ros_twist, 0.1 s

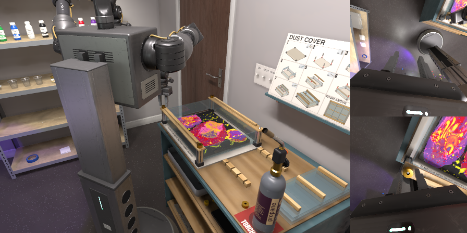R 454 13 985, 0 0 -100, 0 -100 0, 33. L 451 302 1303, 0 0 -100, -60 -80 0, 50. Base. Camera -634 -643 1588, 77 41 -48, 45 -89 -3

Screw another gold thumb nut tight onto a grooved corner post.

right_twist: {linear: {x: 0.000, y: -0.006, z: -0.032}, angular: {x: 0.07, y: 0.03, z: 2.08}}
right_gripper: {position: 0.033}
left_twist: {linear: {x: 0.000, y: 0.000, z: 0.000}, angular: {x: 0.00, y: 0.00, z: 0.00}}
left_gripper: {position: 0.050}
cmd_vel: {linear: {x: 0.000, y: 0.000}, angular: {z: 0.00}}
